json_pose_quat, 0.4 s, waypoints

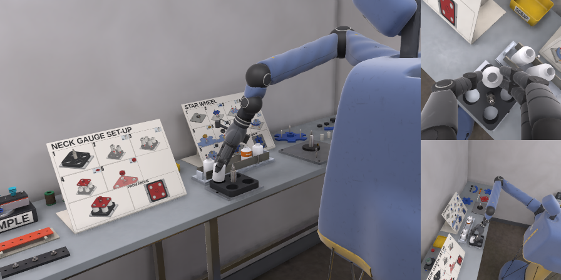R 692 125 98, 36 31 -88, 71 -70 4, 31, tips 0 -27 176, 15 27 178, -15 28 178. Base. Camera -526 883 629, 82 -49 -29, -52 -85 -6
{"arm": {"position": [0.692, 0.125, 0.098], "rotation": [0.073, -0.894, -0.377, -0.232], "gripper": 0.031, "thumb": [0.000, -0.027, 0.176], "index": [0.015, 0.027, 0.178], "middle": [-0.015, 0.028, 0.178]}, "base": [0.000, 0.000, 0.000]}

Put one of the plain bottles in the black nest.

{"arm": {"position": [0.692, 0.127, 0.097], "rotation": [0.069, -0.894, -0.379, -0.229], "gripper": 0.017, "thumb": [0.000, -0.013, 0.171], "index": [0.015, 0.015, 0.175], "middle": [-0.015, 0.016, 0.174]}}
